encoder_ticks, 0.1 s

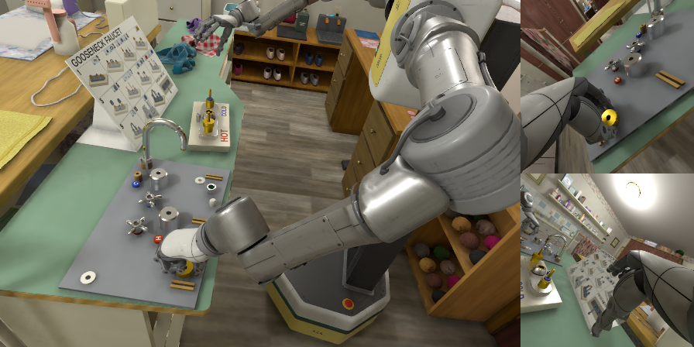R joints 59 66 -87 87 21 31 52, 698 -208 1031, 27 55 -79, 35 71 62, 104, tips 9 -10 133, 25 112 135, 6 113 135, -11 113 131. L joints 6 95 -61 98 -22 -7 119, 444 592 864, 0 0 -100, -100 -7 0, 30, tips 15 -27 134, 26 -73 136, 7 -73 135, -11 -43 66. Torso joints 813. Base. Camera 266 935 1479, 11 -75 -66, -96 -25 12
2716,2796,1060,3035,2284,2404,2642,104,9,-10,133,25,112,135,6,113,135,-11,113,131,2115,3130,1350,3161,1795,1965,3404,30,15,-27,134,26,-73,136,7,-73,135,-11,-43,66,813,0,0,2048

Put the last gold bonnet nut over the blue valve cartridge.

2716,2796,1060,3035,2284,2403,2642,104,9,-10,133,25,112,135,7,113,135,-11,113,131,2117,3131,1347,3163,1796,1965,3404,15,16,-42,130,24,-63,133,7,-66,133,-11,-44,63,813,0,0,2048
